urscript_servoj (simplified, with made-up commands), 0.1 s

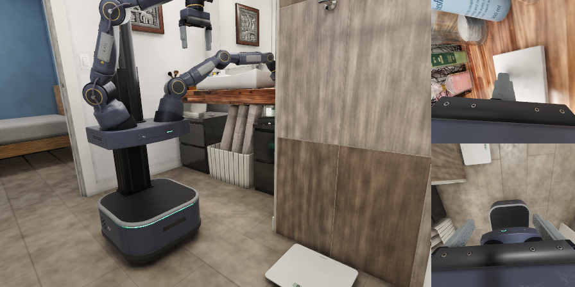R joints -42 39 3 49 -17 106 42, 444 44 999, 0 0 -100, 0 -100 0, 110. L joints 69 44 10 27 -20 46 -85, 332 926 847, 25 67 -70, -25 -65 -72, 0. Torso joints 292. Camera 1178 -605 853, -69 68 -24, 71 70 -5
right: servoj([-0.7319, 0.6795, 0.0470, 0.8574, -0.2880, 1.8447, 0.7276])
right: rq_move(0)
left: servoj([1.1978, 0.7680, 0.1728, 0.4648, -0.3483, 0.7960, -1.4791])
left: rq_move(255)
set_torso([0.292])

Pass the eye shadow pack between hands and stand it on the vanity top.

left: servoj([1.2035, 0.7454, 0.1690, 0.5206, -0.3499, 0.7631, -1.4671])
